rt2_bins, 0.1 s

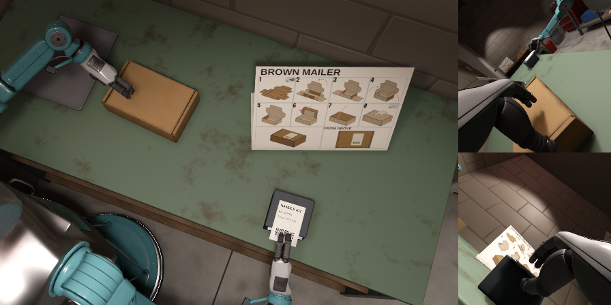R 359 -552 899, 84 28 -46, 44 15 89, 31, tips 15 24 124, 21 70 125, 4 70 126. L 520 89 926, 6 -18 -98, 3 98 -18, 78, tips 15 -1 125, 21 -94 126, 4 -94 126. Base. Camera 178 -479 2173, 25 13 -96, 48 -87 0

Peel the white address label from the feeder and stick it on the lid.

0 128 128 128 128 128 128 172 128 128 128 128 128 128 128 128 128 132 126 134 132 127 141 56 128 126 128 128 128 128 128 129 127 128 128 128
